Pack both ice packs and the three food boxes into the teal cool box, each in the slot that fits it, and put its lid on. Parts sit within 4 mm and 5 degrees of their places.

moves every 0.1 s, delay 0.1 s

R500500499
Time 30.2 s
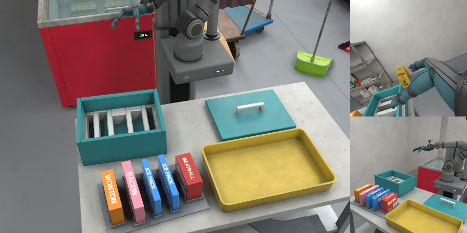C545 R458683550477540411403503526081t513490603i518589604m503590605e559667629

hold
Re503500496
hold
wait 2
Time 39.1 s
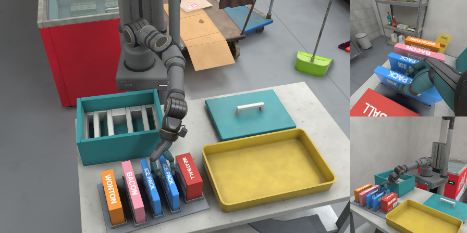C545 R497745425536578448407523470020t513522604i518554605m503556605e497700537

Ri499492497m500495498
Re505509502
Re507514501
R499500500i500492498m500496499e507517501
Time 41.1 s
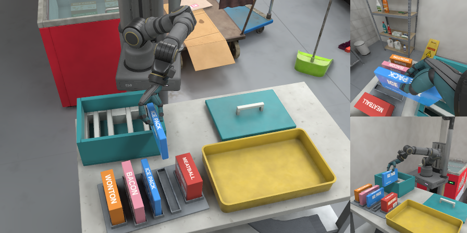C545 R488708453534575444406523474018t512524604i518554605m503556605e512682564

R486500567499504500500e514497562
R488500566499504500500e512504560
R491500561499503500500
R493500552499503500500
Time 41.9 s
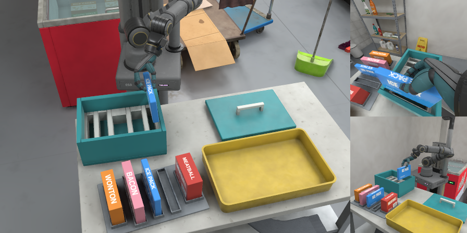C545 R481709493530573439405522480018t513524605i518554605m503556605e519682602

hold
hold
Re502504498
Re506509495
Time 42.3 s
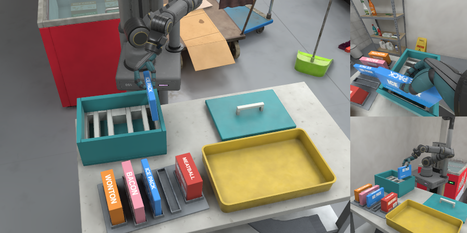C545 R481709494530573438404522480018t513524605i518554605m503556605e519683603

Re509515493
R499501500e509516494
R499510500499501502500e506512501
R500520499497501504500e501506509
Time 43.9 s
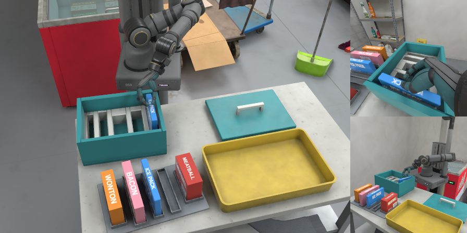C545 R481730495523572434403515481005t514533602i517547603m503552604e523693606

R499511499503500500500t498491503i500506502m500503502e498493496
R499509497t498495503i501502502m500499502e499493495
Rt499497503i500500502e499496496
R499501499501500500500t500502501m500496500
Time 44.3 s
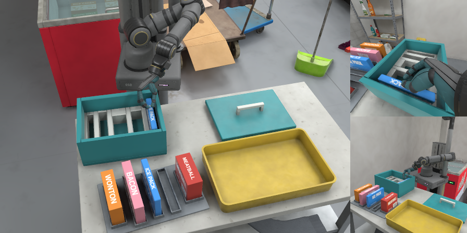C545 R481734495523573436403515482007t513530604i518549605m504551605e523691605

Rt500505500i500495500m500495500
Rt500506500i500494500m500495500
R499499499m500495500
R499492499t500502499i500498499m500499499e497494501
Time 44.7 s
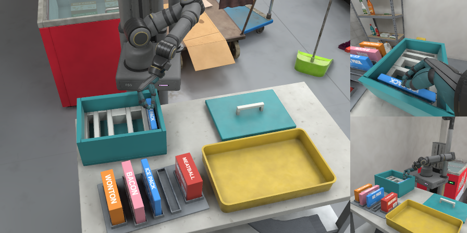C545 R481735495523574436403515482000t513535605i518544606m504545605e523691604

R498484496t501505498i500495498m500499499e495487499
R493481483499499500500t500499499i500502500m500505500e495482485
R486485467498499501500t500485501i501514502m500516502e495480466
R480491451498498502500t500475501i501522501m500521501e494480449
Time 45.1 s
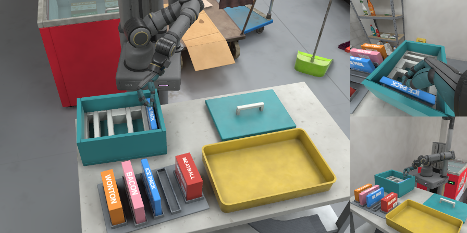C545 R480730493523574436403515481000t512535604i518544606m504545605e521688603

R477496442497497503500t500476500i500522500m500521500
R475499438496497503500i499516498
R475500437496497503500
R475500437496497503500
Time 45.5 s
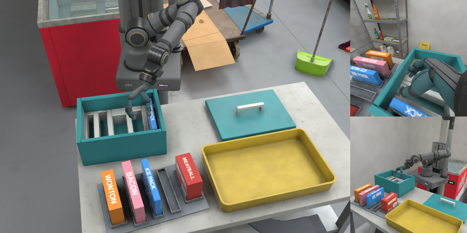C545 R473728474523572435403511478044t512511605i518567606m504568605e518681583

R475500437496497503500
R475500437496497503500
R475500437496497503500
R475501437496496503500
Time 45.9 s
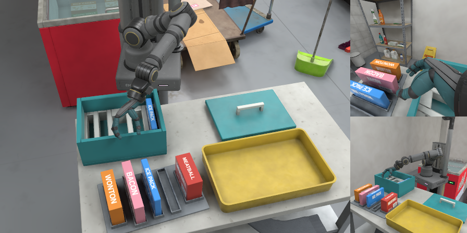C545 R464728451522571433404506474050t512508605i518571605m504571605e510681562

R475504438496496503500
R477508443496497502500
R480512450
R485514462
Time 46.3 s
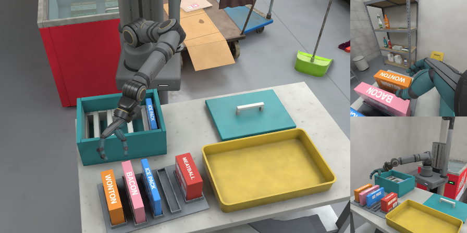C545 R454729427523568431405501470050t512508605i518571605m504571605e496692540

R490513474499499500500
R494508486
R497504494
hold
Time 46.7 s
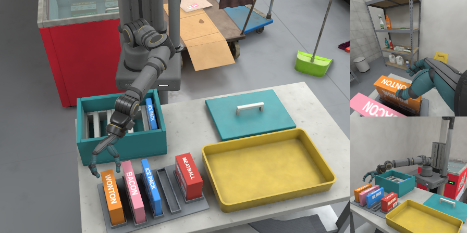C545 R451733418523568430405500469050t512508605i518571605m504571605e491698535

hold
hold
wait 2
R502505495
R504512490500501500500
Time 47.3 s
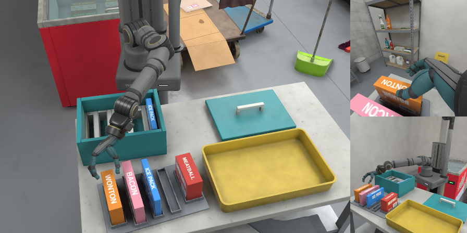C545 R451733418523568430405500469050t512508605i518571605m504571605e490698534

R505520486
R505524485
R504523488
R503519492t500503500i500497500m500497500e490512493
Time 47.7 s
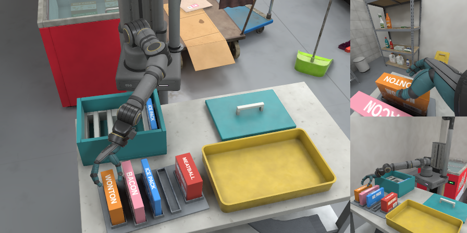C545 R453739413522568430405500470050t512508605i518571605m504571605e487705531

R501511496500500500500t500505500i500494500m500495500
R500504498m500495500
Rt500505500i500495500m500495500
R499500500t500504500i500501500m500495500
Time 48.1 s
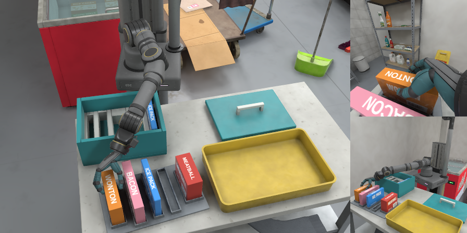C545 R453744411522568430405500470042t512512605i518567605m504567605e485709530

R499500500t500504500m500500499
Rt500501500i500499500m500499500
Rt500505499i500495500m500497499
Rt501510498i500491499m500495499
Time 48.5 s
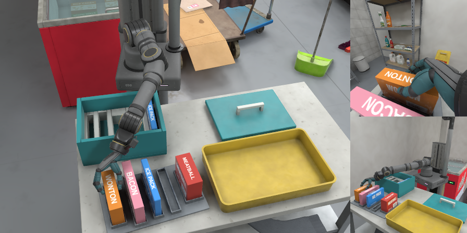C545 R453744411522568430405500470039t513515605i518566605m504565605e485709530

Rt501513498i500491499m500494499
hold
Rt501514498i500491499m500494499
Rt501514497e501505499
R499497500
R499489500
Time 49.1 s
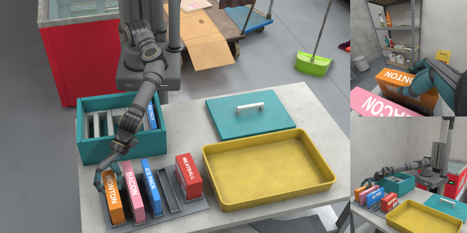C545 R453744411522568430405500470035t513516605i518563605m504563605e485710530

R499478500
R499463501
R500451502
R501441505
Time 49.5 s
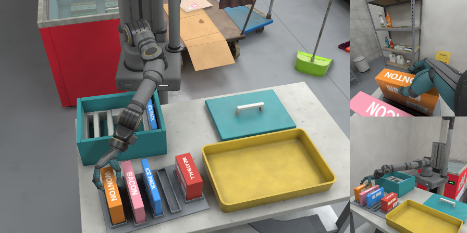C545 R453738411522568430405500470035t512516604i518563605m503563605e484707530

R502437511
R506440523499501500500e519463519
R510449537499502500500e534460530
R516466550498502500500e546461542
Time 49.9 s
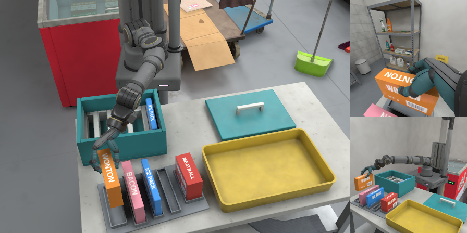C545 R455715416522567429404500470035t512516604i518563605m503563605e490693536

R518481559498503500500e548466551
R518493564499503499500e545472556
R516498566499503499500e539478558
R514500566499503499500e533483560
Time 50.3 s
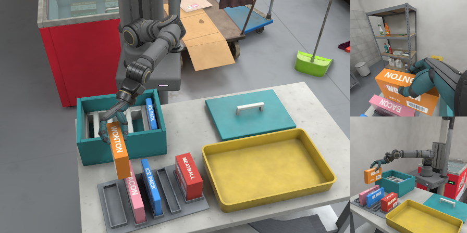C545 R460708434520566427404500473035t512516604i518563605m503563605e503684550

R512500566499504500500e528488561
R510500566499504500500e523493562
R508500567498503500500e520498563
R506500567498503500500
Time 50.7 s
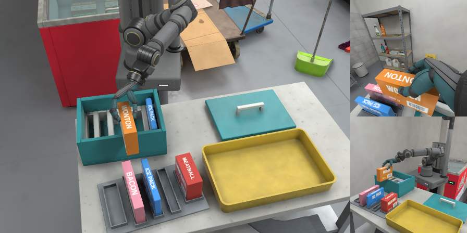C545 R466708460517564425403500477035t512516604i518563606m503563605e515678578

R504499565498503500500
R503499560499503500500
R502499552499503499500
R501499539t503514497i499492498
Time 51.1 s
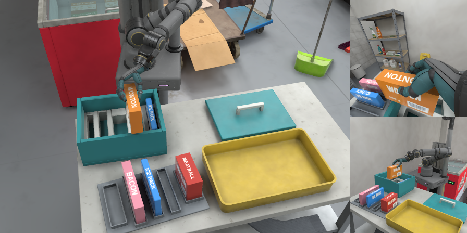C545 R467708481515562423402500480035t512516604i518563606m503563605e519680594

R501499527e505519525
R500498514
hold
hold
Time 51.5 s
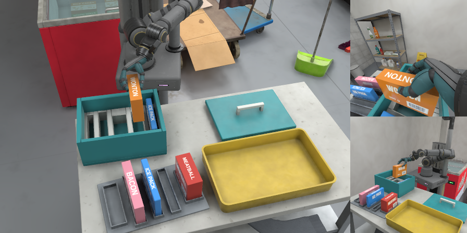C545 R468708492515562423402500482035t513516604i517563605m503563605e520687606

hold
hold
R499501499
R499508500499500501500e503507500
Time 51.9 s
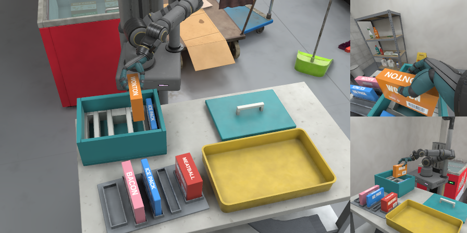C545 R468708492514562423402500482035t513516604i517563605m503563605e520687605

R498518500e505510500
R498530500498501501500e505512500
R498537500498501501500e501504500
R498535500499500501500e499498500
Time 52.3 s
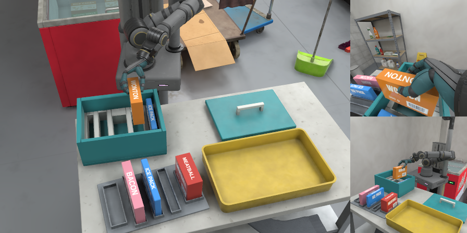C545 R468714492514561422402499482035t513516604i517563605m503563605e522690605

R499528500e498495498
R499519500
R499514500
R499511500
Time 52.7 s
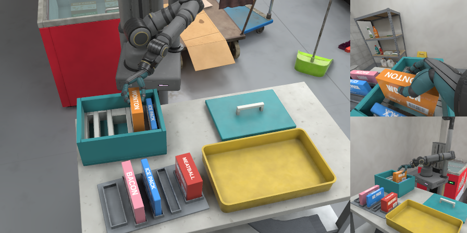C545 R468726492513560421402498482035t513516604i517563605m503563605e521689605

R499510500
R498509501
R498509503
R498509503501500500500
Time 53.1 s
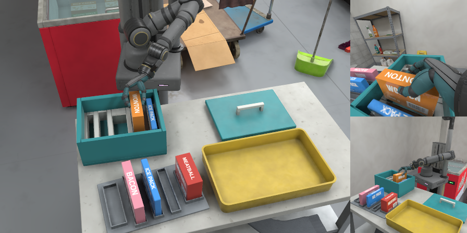C545 R468730492513560421402498482035t513516604i517563605m503563605e521687604

R499509501502500500500
R499508499503500500500
R499508497503500500500t501513498
R499505497
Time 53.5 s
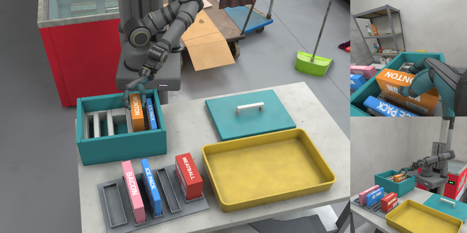C545 R468733493513562423402498482035t513516604i517563605m503563605e521687603

R499502498
R499500499501500500500
R499499500
hold
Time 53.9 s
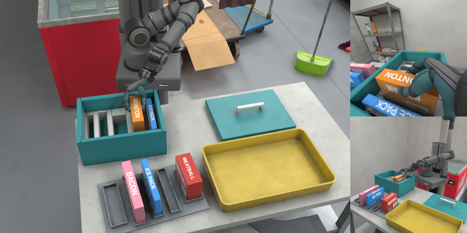C545 R468734492513563424402498482035t512515605i517563605m503563605e521687602

hold
R500506498502500501500
R501513496504499501500
R500518496504499501500
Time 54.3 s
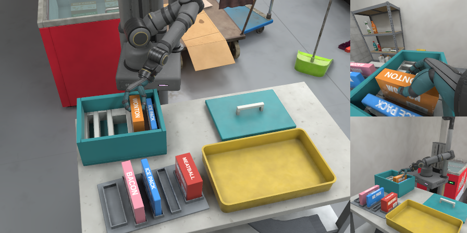C545 R468735492512564424402498482035t512515605i517563605m503563605e521687602

R499518497t501511498i500494499m500496499
R499513499t500504500i500498500m500499500
R499507500t500499500i500501500m500501500
Rt500499500i500501500m500501500
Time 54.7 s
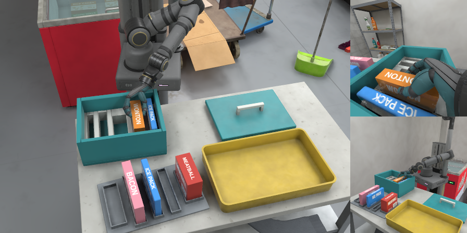C545 R468742491512567427402498481037t512514605i517563605m503564605e521686598

Rt501498500i500502500m500502500
Rt501498500i500502500m500502500
Rt500497500i500503500m500503500
hold
Rt500498500i500501500
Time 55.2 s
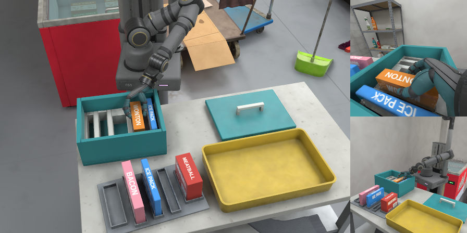C545 R468742491512567427402498481043t512511605i517567605m503567606e521685598

hold
R499501499
hold
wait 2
R499492499
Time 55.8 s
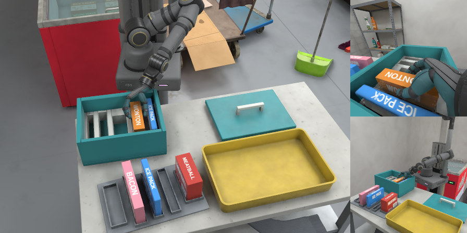C545 R468742491512567427402498481045t512510605i517568605m503568606e521685597

R500482499t501498500i500503500m500503500
R503470495t501492500i500509500m500508500
R508464489m500508500
R518469475500499500500t500494500
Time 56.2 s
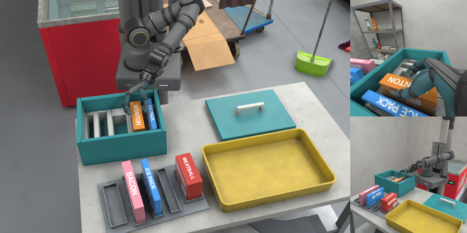C545 R469735491513567427402498481054t513506605i517573605m503573606e522687599

R528479463500498500500
R535490455501497499500
R538497452501496499500e504508468
R538500452501496499500e500503465
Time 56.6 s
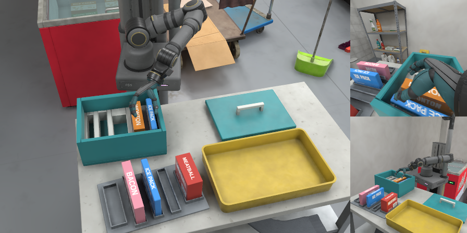C545 R481728475515568428402499478062t513502605i517576605m503576606e525694590

R538500451500496499500e498502465
R538500451500496499500e496503464
R538500451500495499500e494504462
R538502452500495499500e491504460
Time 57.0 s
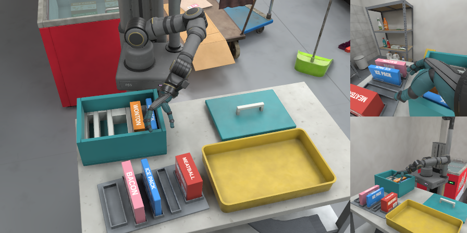C545 R495728458519568429403499474062t513502605i517576605m503576606e524696577

R537504453500496499500e489507460
R534507458500497499500e487507462
R529510464e487509465
R521510473e488506473
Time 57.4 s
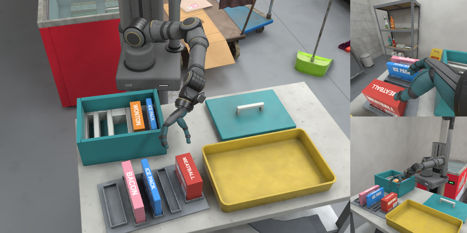C545 R508731442521569431404500471062t513502605i517576605m503576606e520698563

R514509482
R507505490
hold
hold
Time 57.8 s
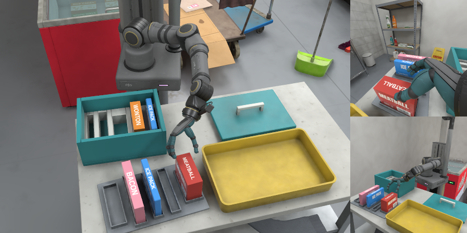C545 R512733437522569430405500470062t513502605i517576605m503576606e517700558

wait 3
R500499500
R500498500
hold
hold
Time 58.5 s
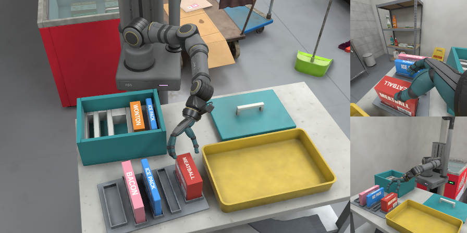C545 R512733437522568430405500470062t513502605i517576605m503576606e517700558

hold
R501506495500499500500
R503513490e494505490
R505521486e491508484
